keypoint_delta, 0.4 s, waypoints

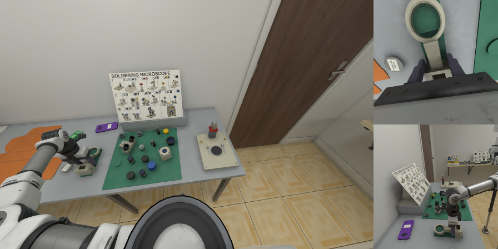R -546 633 324, 0 100 0, 99 0 14, 54. Base. Camera 671, 0 72 70, 100 0 0

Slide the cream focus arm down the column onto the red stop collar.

R500503500540500506461501495 B500500500
